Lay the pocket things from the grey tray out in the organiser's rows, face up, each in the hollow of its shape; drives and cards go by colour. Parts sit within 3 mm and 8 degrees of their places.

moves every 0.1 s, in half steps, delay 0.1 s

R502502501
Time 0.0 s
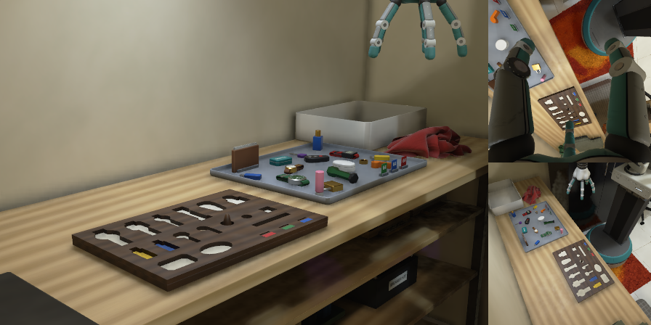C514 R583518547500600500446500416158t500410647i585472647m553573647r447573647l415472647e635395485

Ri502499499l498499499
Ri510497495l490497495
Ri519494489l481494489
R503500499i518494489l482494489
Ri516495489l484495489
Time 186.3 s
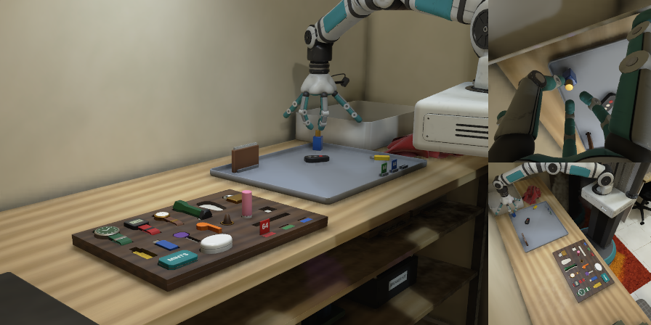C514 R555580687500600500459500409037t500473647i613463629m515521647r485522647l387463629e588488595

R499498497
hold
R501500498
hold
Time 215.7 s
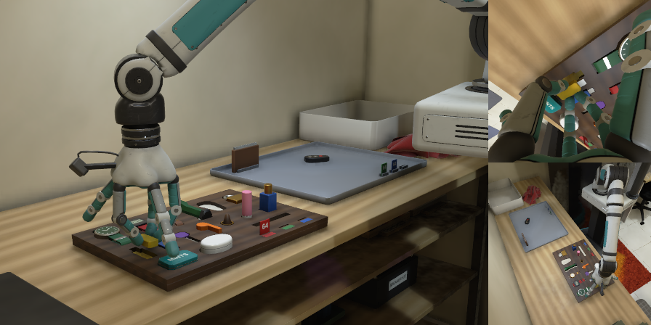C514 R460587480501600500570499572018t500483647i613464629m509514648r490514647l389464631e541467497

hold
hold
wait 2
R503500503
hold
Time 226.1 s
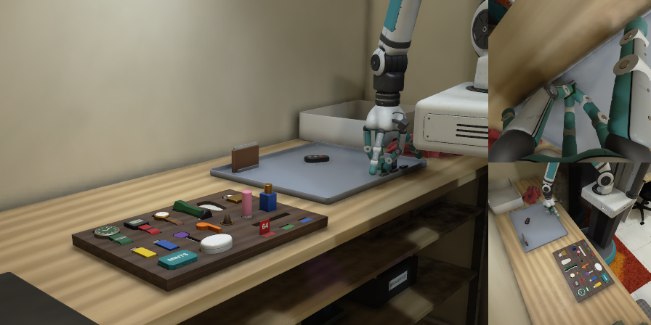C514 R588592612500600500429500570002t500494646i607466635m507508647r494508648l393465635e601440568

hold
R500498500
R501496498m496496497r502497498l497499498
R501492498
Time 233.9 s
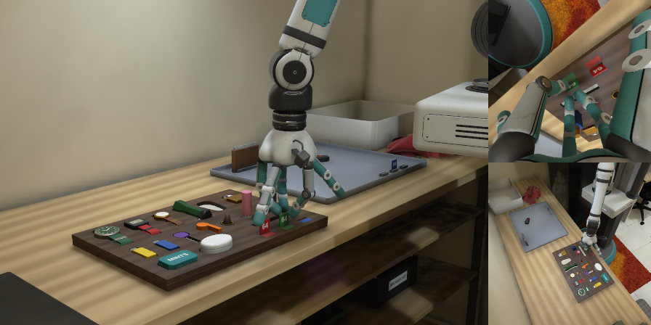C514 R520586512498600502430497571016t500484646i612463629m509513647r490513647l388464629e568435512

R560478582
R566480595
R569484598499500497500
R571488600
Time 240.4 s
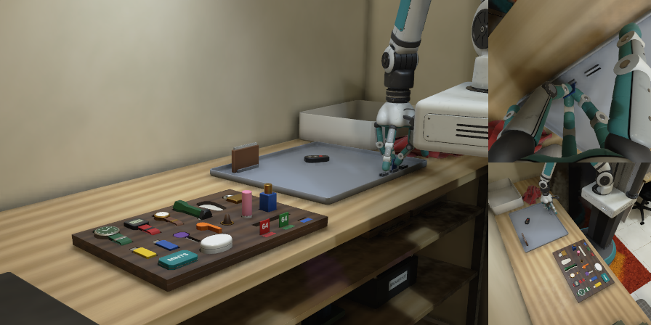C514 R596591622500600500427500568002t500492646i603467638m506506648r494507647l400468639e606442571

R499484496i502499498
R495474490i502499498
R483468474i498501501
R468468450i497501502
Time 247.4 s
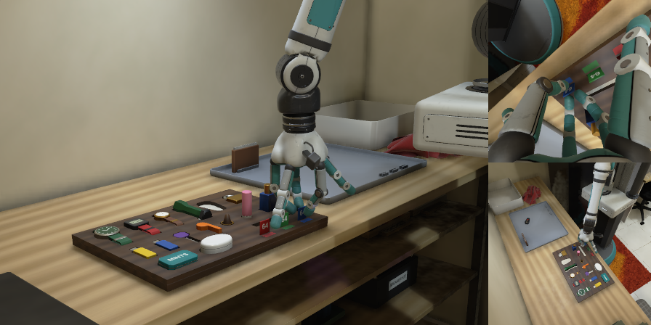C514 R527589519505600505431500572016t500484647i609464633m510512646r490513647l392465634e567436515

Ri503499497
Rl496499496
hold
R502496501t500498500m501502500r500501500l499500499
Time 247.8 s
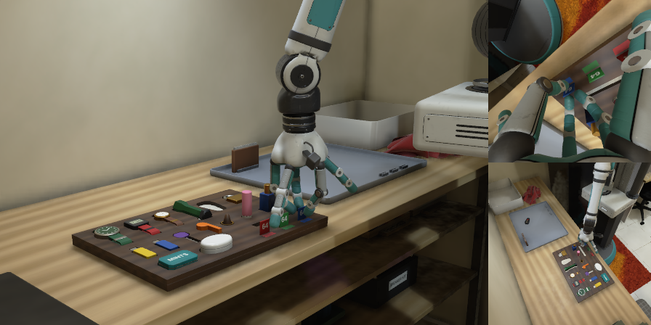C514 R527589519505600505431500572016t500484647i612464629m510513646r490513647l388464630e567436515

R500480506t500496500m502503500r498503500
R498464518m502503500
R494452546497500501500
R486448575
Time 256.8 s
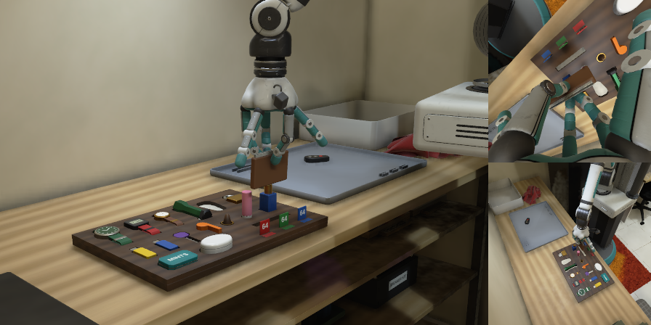C514 R512567523500600501430499572010t500487648i613463629m507510648r493511647l388464630e579429517

R501554490
R500548500
R502536501
R502520501
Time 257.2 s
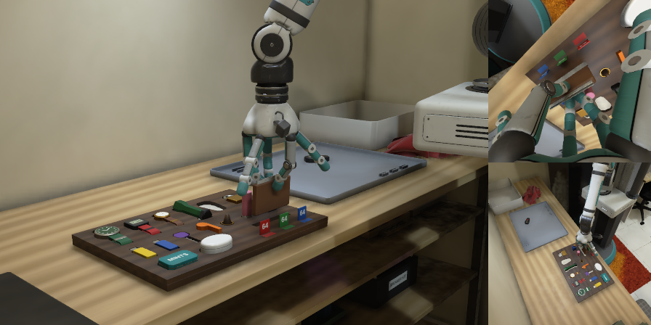C514 R513578519500600500430500572010t500487648i613463629m507510648r493511647l388464630e571433516

hold
hold
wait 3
R503502503
hold
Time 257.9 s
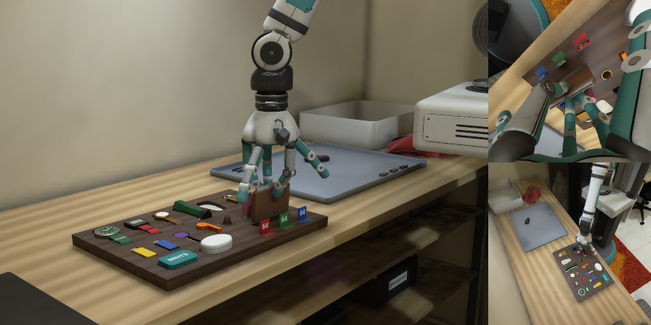C514 R513580519500600500430500572010t500487648i613463629m507510648r493511647l388464630e570434516

hold
hold
R504500499
R505500497
R505502497
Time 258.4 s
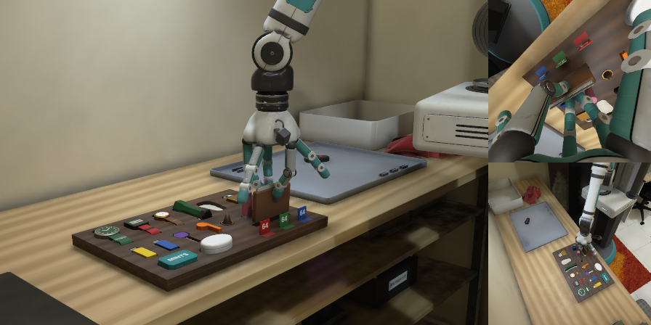C514 R513580519500600500430500572010t500487648i613463629m507510648r493511647l388464630e570434516

R504506499500502500500
R504510501
R502512501
R502512501
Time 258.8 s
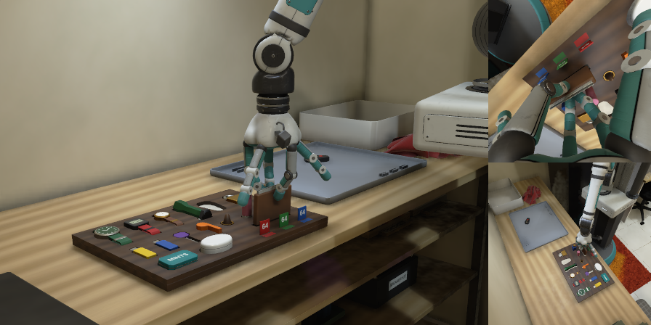C514 R513581519500600500431500572010t500487648i613463629m507510648r493511647l388464630e569435516

R502510501
R502508501
hold
hold
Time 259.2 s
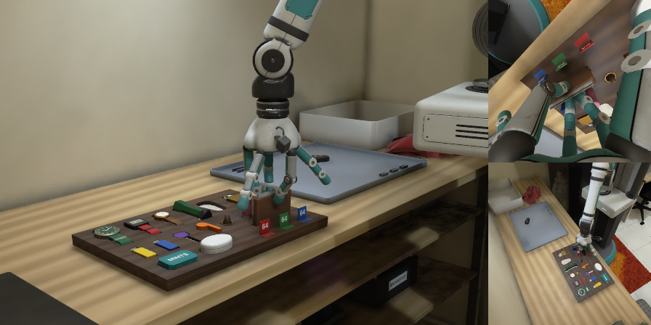C514 R513583519500600500431500572009t500487648i613463629m507510648r493511647l388464630e567436516

Rt500501499m500499499r500499500
Rt500500499m500500499
Rt500500499m500500499r500500499
Rt500501500m500501500r500500499
Rt500500499r499501499
Rt500499500m501501500r499501500
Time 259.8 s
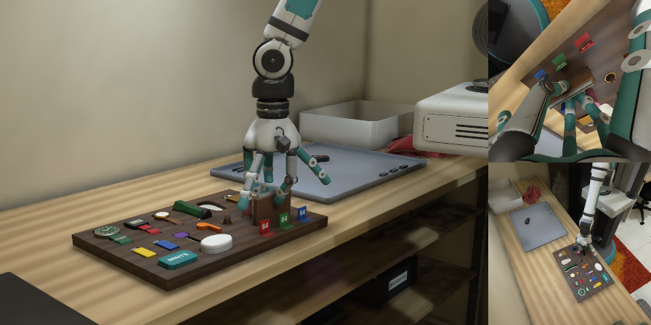C514 R513583519500600500431500572012t500486648i613463629m508512647r493512647l388464630e567436516

Rt500497500m502502500r498502500
Rt500494500m504505500r496505500
Rt500495499m504504500
Rr497503500
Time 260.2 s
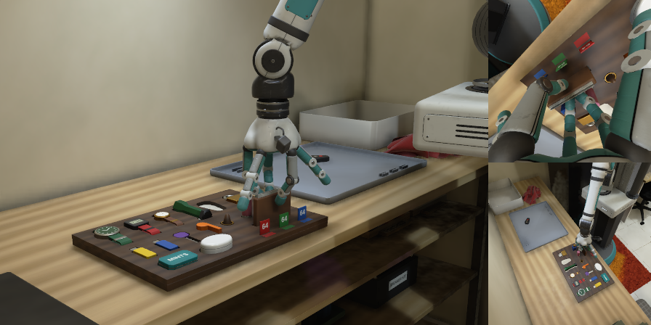C514 R513583519500600500431500572018t500483648i613463629m509514647r491514647l388464630e567436516

Rt500501499m500499499r500499500
R502490501t500499500m501501500r499501500
R502474501t500495500m503504500r497504500
R504462506t500491500m505507500r494507500
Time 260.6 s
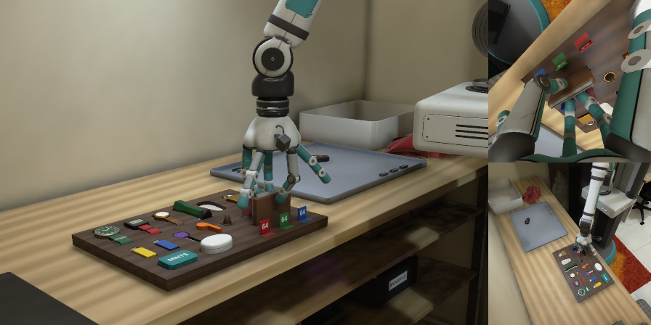C514 R513582519500600500431500572024t500480647i613463629m512516647r489516647l388464630e568435516

R506462514t500489500m507509500r493509500
R514470536499504502500t500491500m506508500r494508500
R520478563500508500500m504506500
R527486593500512500500
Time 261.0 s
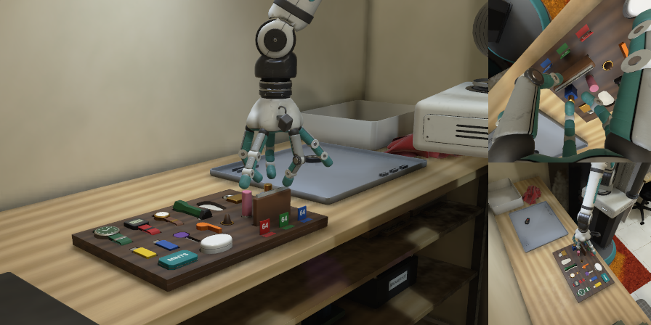C514 R515574524499600500432500574047t500468647i613463629m518525647r482525647l388464630e575431518

R532494611500514500500
R535500620500516500500
R534502622502516501500
R534504622503514499500
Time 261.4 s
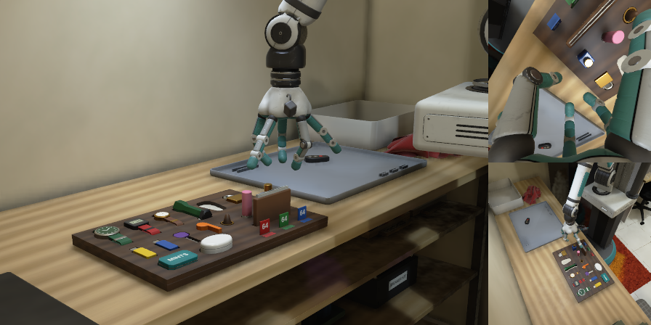C514 R521573548499600499441500581051t500467647i613463629m520527647r480527647l388464630e579430526

R536502623503514499500
R536502623502516501500
R536502623502516501500
R534504622501514498500
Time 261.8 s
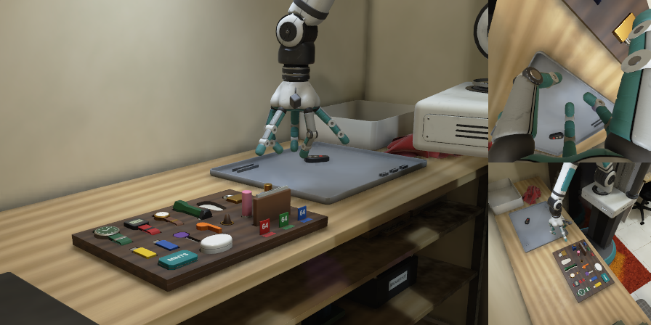C514 R529573574499600499450500587051t500467647i613463629m520527647r480527647l388464630e581431537

R534504624503514499500
R534506622502516501500
R534508622502516501500
R534512622503514499500
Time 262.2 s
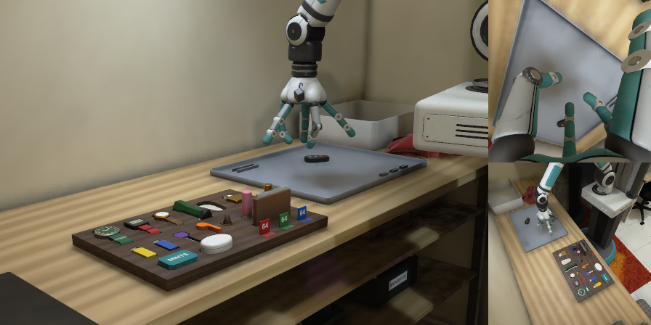C514 R536574600499600499460500592051t500467647i613463629m520527647r480527647l388464630e582436549

R535514620503514499500
R536518618500516500500
R534524618500516500500
R531532613502514501500
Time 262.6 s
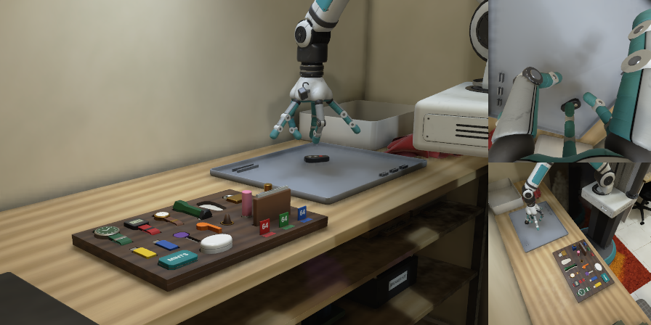C514 R543577627499600499471501596051t500467647i613463629m520527647r480527647l388464630e584444563

R530536604502512501500
R525540586503510499500
R519544567503508499500
R512540540502506501500
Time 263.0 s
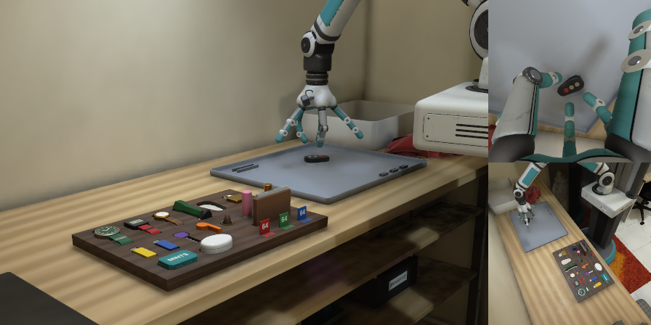C514 R549585648500600499479501598051t500467647i613463629m520527647r480527647l388464630e584456577

R505532516
R503520505
R500510500
hold
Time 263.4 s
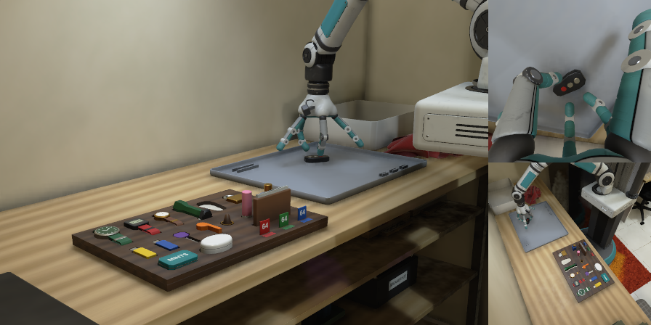C514 R550591652500600499481501598051t500467647i613463629m520527647r480527647l388464630e584463582

hold
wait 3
R501500496
hold
hold
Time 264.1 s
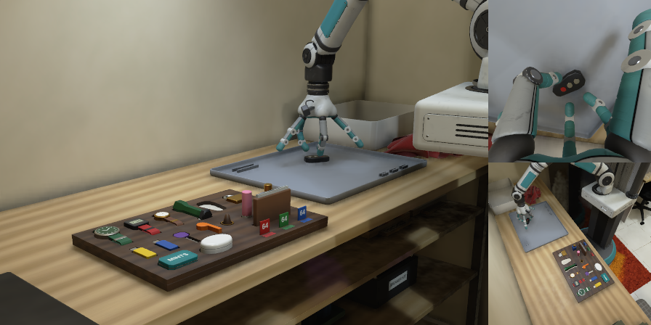C514 R550591652500600500481500598051t500467647i613463629m520527647r480527647l388464630e584463582

hold
R500504500
R498508499
R501510498
R501512498
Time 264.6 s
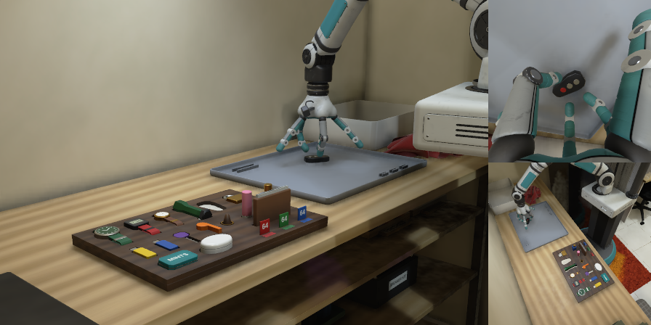C514 R550591652499600500481500598051t500467647i613463629m520527647r480527647l388464630e584463582

R501512498
R501512498
R501512498
R503512499
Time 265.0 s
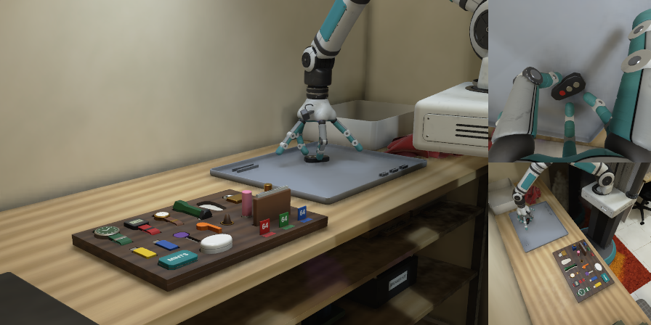C514 R550594652499600500481500598051t500467647i613463629m520527647r480527647l388464630e583465583

R503508499
hold
hold
Rt500509500m496494500r504495501
hold
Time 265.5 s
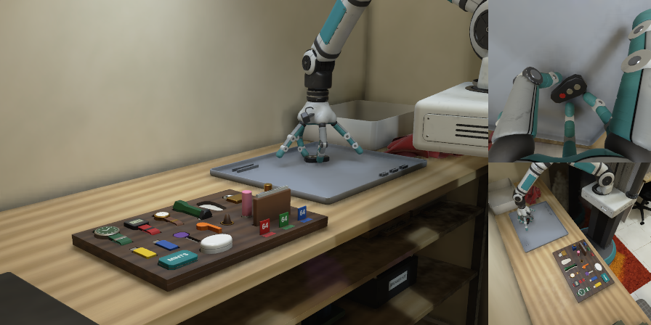C514 R550595652499600500481500598051t500467647i613463629m520527647r480527647l388464630e583466583

Rr504494501
Rr504494499
Rt500503499m498497499
Rt500505498m497495498
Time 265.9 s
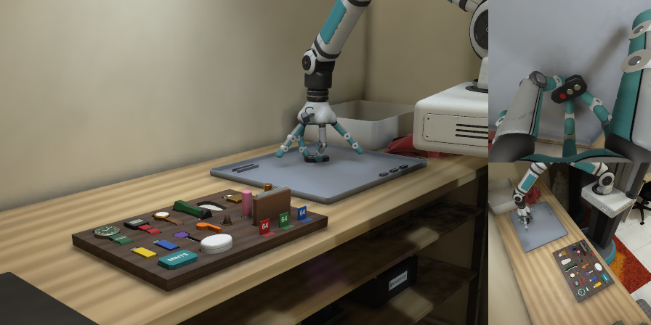C514 R550595652499600500481500598038t500474647i613463629m517523647r485521648l388464630e583466583

Rt500506497m496494497r503496498
Rt500507497m495493497r504494498
Rt500507496m495492496r506492496
Rt500508496m495491496r506491496
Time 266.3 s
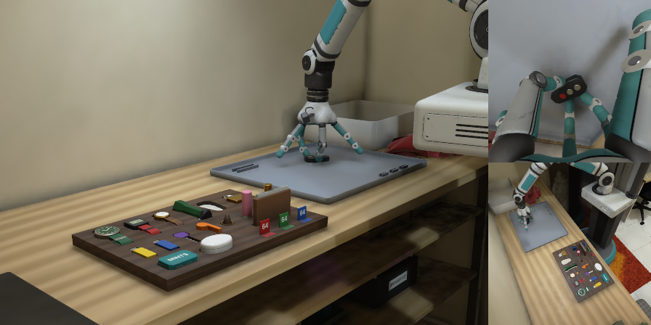C514 R550595652499600500481500598035t500475647i613463629m516522647r486519647l388464630e583466583

hold
hold
R498482493500502500500t500502500m499500500r500500499
R491462482500504500500t500503500
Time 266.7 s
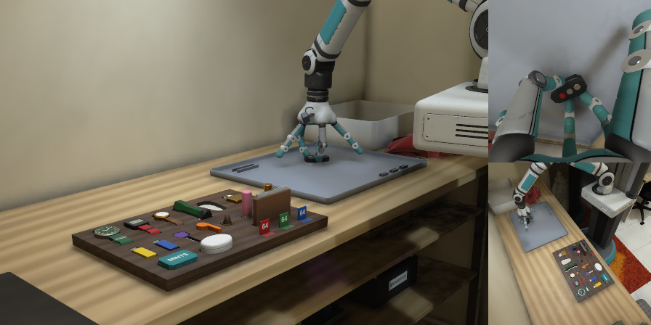C514 R550595651500600500481500598034t500474647i613463629m516521647r487518647l388464630e583466583

R475448459500510500500t500505499r501499499
R461446433500516500500t500507498
R449452410500522500500t500508497m498497499r503496498
R441462397500526500500t500508496m498495498r504494498
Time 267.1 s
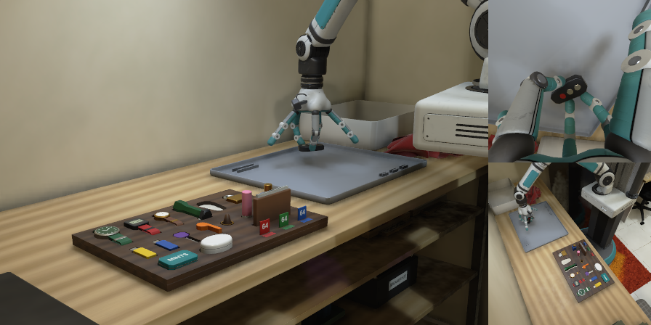C514 R543584641499600500490500600036t500475647i613463629m516524647r486520647l388464630e582457576

R437470389500528500500
R435478389500528500500
R437484389498528499500
R437488389498528499500
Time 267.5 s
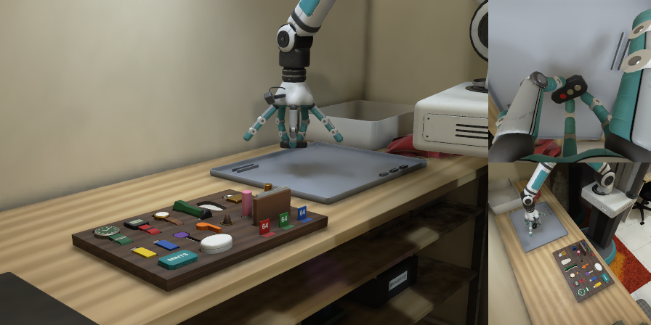C514 R529578618500600501511499599035t500476647i613463629m516523647r487520648l388464630e578447563

R435492389497528501500
R435498387499528502500
R437500389499528502500
R437502389497528501500
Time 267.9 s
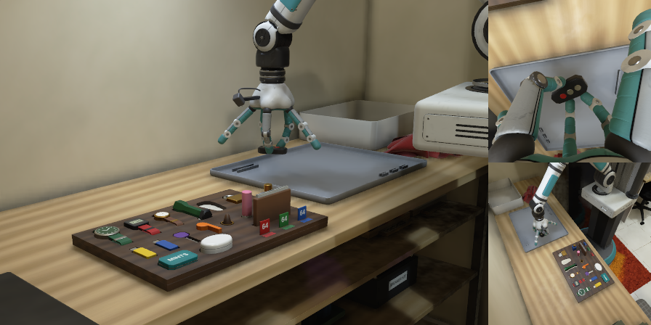C514 R515576594500600501532499595035t500476647i613463629m516523647r487520648l388464630e572442551

R435504389497528501500
R435504389500528500500
R437506389500528500500
R438508392499528502500
